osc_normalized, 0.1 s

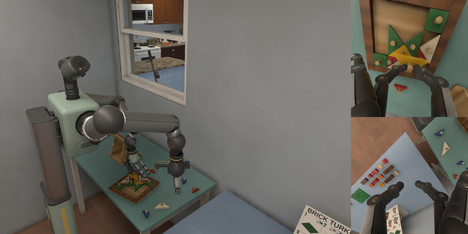R 299 -542 344, 0 -1 -100, 50 87 -1, 24, tips 0 -21 145, 23 103 129, 0 20 147, -23 103 129. L 356 -10 86, 3 -7 -100, -43 90 -7, 10, tips 0 16 145, 23 -99 133, 0 -11 147, -23 -99 133. Base. Camera -247 -1268 1091, 54 73 -41, 80 -59 1

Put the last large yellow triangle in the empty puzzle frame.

[-0.002, -0.002, 0.000, 0.000, 0.000, 0.000, 0.62, 0.000, 0.000, 0.000, 0.000, 0.000, 0.000, 0.000, 0.000, 0.000, 0.000, 0.000, 0.000, -0.092, -0.091, -0.005, 0.000, 0.002, 0.023, 1.00, 0.000, 0.000, 0.000, 0.000, 0.000, 0.000, 0.000, 0.000, 0.000, 0.000, 0.000, 0.000, 0.000, 0.000, 0.000]
